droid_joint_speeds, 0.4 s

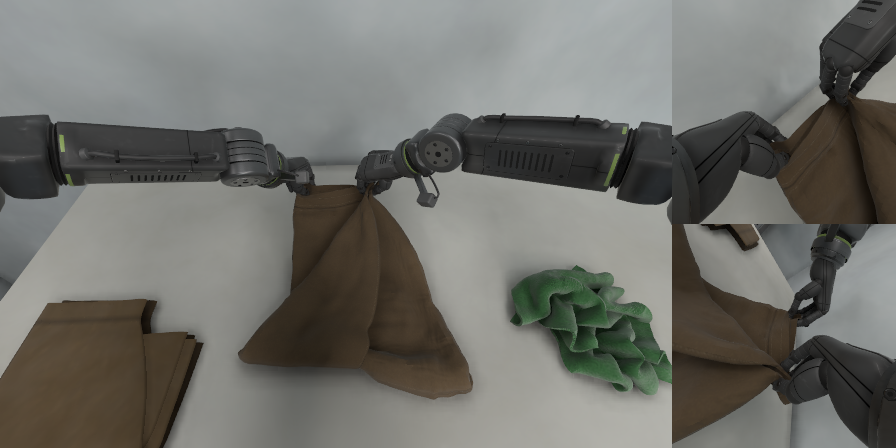R joints 98 38 -111 93 96 -29 -28, 594 -73 942, 33 -2 -94, 25 97 7, 1, tips 13 35 103, 18 50 106, 0 48 106, -11 42 103, -23 42 92. L joints 102 35 -116 100 58 -38 78, 586 57 941, 2 -25 -97, -97 22 -8, 0, tips 9 -43 100, 18 -49 106, 1 -51 106, -10 -44 103, -24 -45 92. Torso joints 701. Base. Head 0 49. Camera 133 0 1368, 66 0 -75, 0 -100 0

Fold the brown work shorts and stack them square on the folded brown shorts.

[0.33, 0.08, -0.07, 0.38, -0.61, -0.09, 0.71, 1.00, 0.000, 0.000, 0.000, 0.000, 0.000, 0.000, 0.000, 0.000, 0.000, 0.000, 0.000, 0.000, 0.000, 0.000, 0.000, 0.26, 0.10, 0.06, 0.13, 0.38, -0.12, -0.15, 1.00, 0.000, 0.000, 0.000, 0.000, 0.000, 0.000, 0.000, 0.000, 0.000, 0.000, 0.000, 0.000, 0.000, 0.000, 0.000, 0.000, 0.000, 0.000, 0.000, 0.00, 0.00]
